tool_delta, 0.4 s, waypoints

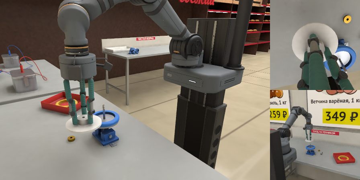R -162 288 534, 0 100 0, -92 0 39, 37. Base. Camera 444, 0 34 94, 100 -1 0

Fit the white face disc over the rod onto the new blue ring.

R421504461500499500497
